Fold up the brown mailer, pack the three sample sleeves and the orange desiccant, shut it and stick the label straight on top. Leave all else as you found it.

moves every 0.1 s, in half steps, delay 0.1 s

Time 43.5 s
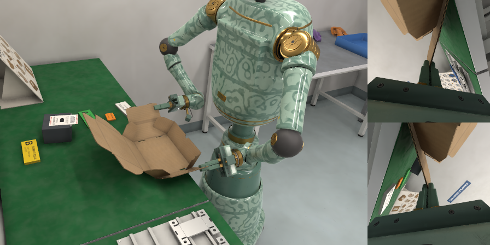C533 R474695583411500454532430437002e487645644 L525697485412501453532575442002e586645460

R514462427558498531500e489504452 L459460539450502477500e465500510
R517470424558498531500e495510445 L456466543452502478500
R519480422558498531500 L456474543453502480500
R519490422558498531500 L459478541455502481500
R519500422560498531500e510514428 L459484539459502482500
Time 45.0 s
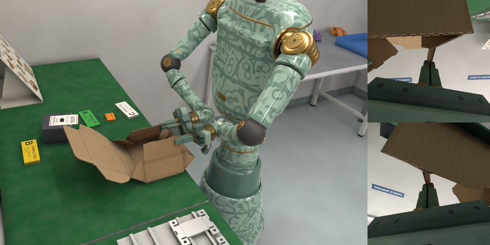C533 R484691541412499452540554426002e492651609 L500687509413501451546471416002e561648475

R470474554448500470500 L477522552455504481500e476516554
R470482554450500471500 L480528547459504482500
R471488550453502472500 L485528537467504485500
R474494547457500475500e487484550 L495516519485504494500
R475498543460500478500e487482544 L507500498511504507500
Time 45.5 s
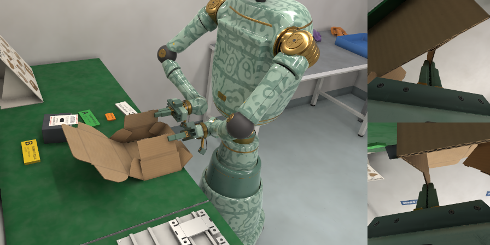C533 R476686555412499453547505412002e486648626 L494692520413500451537434434002e555651489

R475502541462500478500 L522482470538504520500
R475506541462500478500 L533470449556504531500
R477508542462500478500 L544472433565502537500
R478512540464500479500 L546480425569502538500e558482426
R481516536467500482500 L546492423571502538500e558480432
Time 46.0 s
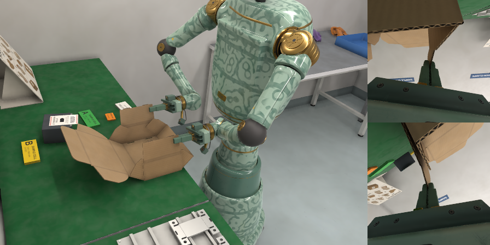C533 R470687566412500452545465418002e485644638 L501686508412500452547478414002e563649477

R484516531471502485500 L546504423569500538500e562482441
R488512522478502488500 L543516426567500535500
R492508515485500492500 L540524432564500532500
R496504507 L529522450548500524500
R499500504498502500540 L518516469529502515540
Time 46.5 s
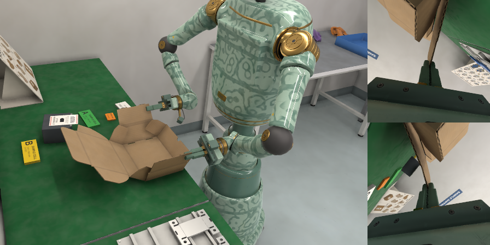C533 R466691572412500452540444427002e486643644 L512689488412500452542547422002e579645462

R500498502500502500540 L507510487515502508540
R500498500500500500540 L503504497504500501528
R500500500500500500518
hold
hold
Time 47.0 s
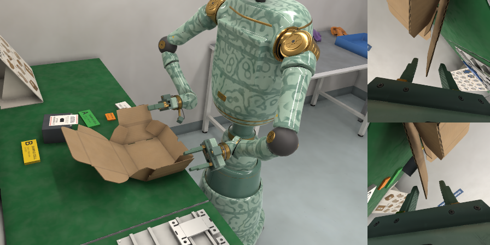C533 R466691573412500453539444427050e486643645 L513691486412500452539556427051e583645461

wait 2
R507500504 L507498504
R542498523 L542498521e519508505
R570494542499502498490 L572502541504500501492e536522511
R544474546488516481500 L551512552527498509500e531532524
R499454537481530462500 L512522550550494515500e516536535
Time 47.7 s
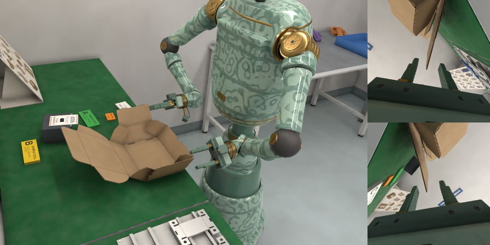C533 R472691576412501453538444427050e489645649 L519691489412500452540556427048e587647462

R463446524475534452500 L491522543557490518500e507532537
R450446510470534453500 L487514534559488521500
R449452489466532454500e485478509 L490504522558488525500
R451462471464530454500e480486489 L493492511555486528500
R453474455464528454500 L485476494550482531500
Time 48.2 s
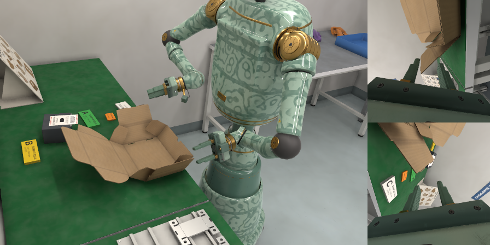C533 R468679583407528475493422437040e489639657 L521695500415509448531588465043e591655470

R459484449464526454500 L476460482547480534500
R466496448466528452500 L472448470547480536500
R471508450469530451500e485510453 L470442464547478536500e503496495
R475518452473532452500e486510449 L474450473550480533500e500498498
R478522455477534451500e490512448 L478460488552484530500e505502505
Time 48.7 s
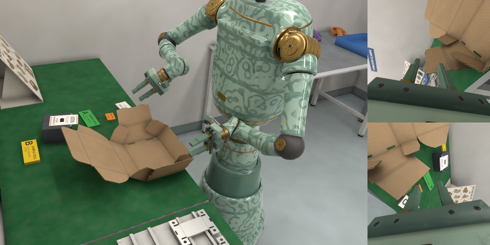C533 R456675569424564485440423479040e484640648 L515684495423510436497598519043e594656472

R482524458479538452500e493510445 L486476505554486522500e509508513
R483526461481540452500 L490492516557488518500e508512518
R483524461483540452500 L492506523560490515500e510514519
R485522461482542454500 L494512525561490511500e512512519
R487520462484544455500 L496518526560488507500e512510517
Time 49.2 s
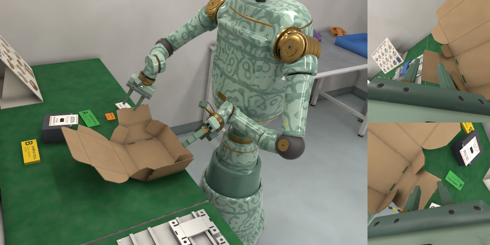C533 R450682557456590492411459520040e482643632 L511680496428529437473572564043e596658475

R488518464486544455500 L498524524561488505500e513508514
R488516466486544455500 L499530522561486505500e514506510
R487518470488546458500 L497536522561486503500
R487522478490548458500 L499546522560484498500
R487522486491544461500 L503550521555484495500
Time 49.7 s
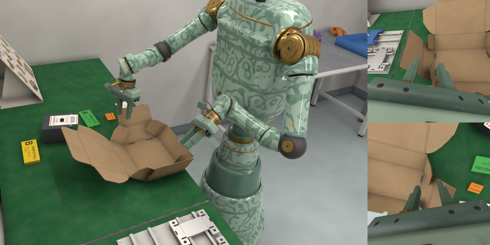C533 R446687547494599490421502561040e480641617 L510687502433558454459523588043e600660479

R491512494495526478500 L505530514534490496500
L503510505
R502498500500502500500
R501500502
L500498498500500500500
